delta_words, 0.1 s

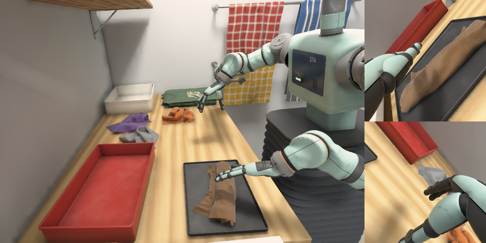R 105 329 807, 1 100 -4, -99 0 -13, 78, tips 13 -6 105, 18 85 106, 3 84 105. L 162 435 458, -19 98 7, 97 20 -16, 25, tips 47 -87 63, 22 -120 82, 4 -129 86. Base. Camera 1258, -2 43 90, 100 5 0

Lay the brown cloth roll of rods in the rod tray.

R left 7 up 8 away 43 tipaway 1 cw 1t500500500i500500499m500500500 L right 5 down 9 away 7 cw 1 tipleft 2t500500500i501498498m500500500 B500500500
